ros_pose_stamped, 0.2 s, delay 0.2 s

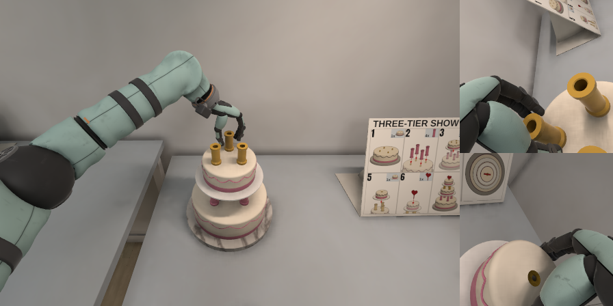R 423 -682 119, 1 2 -100, 37 -93 -2, 81, tips 13 -12 102, 18 91 104, 3 83 105. L 658 -1 254, -7 -2 -100, -55 83 2, 36, tips 13 -15 105, 17 -63 106, 3 -63 105. Base. Head 0 25. Camera 211 -2 566, 78 0 -62, 0 -100 0
right_pose: {position: {x: 0.4225, y: -0.6819, z: 0.1185}, orientation: {x: -0.982, y: -0.186, z: -0.007, w: 0.009}}
right_gripper: {position: 0.0806}
right_thumb: {thumb_x: 0.0130, thumb_y: -0.0119, thumb_z: 0.1020}
right_index: {index_x: 0.0179, index_y: 0.0907, index_z: 0.1036}
right_middle: {middle_x: 0.0034, middle_y: 0.0831, middle_z: 0.1051}
left_pose: {position: {x: 0.6578, y: -0.0012, z: 0.2545}, orientation: {x: 0.287, y: -0.957, z: 0.000, w: 0.038}}
left_gripper: {position: 0.0360}
left_thumb: {thumb_x: 0.0125, thumb_y: -0.0147, thumb_z: 0.1047}
left_index: {index_x: 0.0174, index_y: -0.0635, index_z: 0.1056}
left_middle: {middle_x: 0.0030, middle_y: -0.0631, middle_z: 0.1049}
base: {forward: 0.0000, left: 0.0000, turn_left: 0.000}
head: {pan: 0.002, tilt: 0.437}

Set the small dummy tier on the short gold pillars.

right_pose: {position: {x: 0.4420, y: -0.6057, z: 0.1728}, orientation: {x: -0.951, y: -0.306, z: -0.018, w: 0.033}}
right_gripper: {position: 0.0712}
right_thumb: {thumb_x: 0.0128, thumb_y: 0.0031, thumb_z: 0.1049}
right_index: {index_x: 0.0174, index_y: 0.0775, index_z: 0.1076}
right_middle: {middle_x: 0.0035, middle_y: 0.0765, middle_z: 0.1052}
left_pose: {position: {x: 0.6556, y: -0.0017, z: 0.3009}, orientation: {x: 0.262, y: -0.964, z: -0.001, w: 0.039}}
left_gripper: {position: 0.0364}
left_thumb: {thumb_x: 0.0120, thumb_y: -0.0142, thumb_z: 0.1043}
left_index: {index_x: 0.0174, index_y: -0.0637, index_z: 0.1056}
left_middle: {middle_x: 0.0031, middle_y: -0.0637, middle_z: 0.1049}
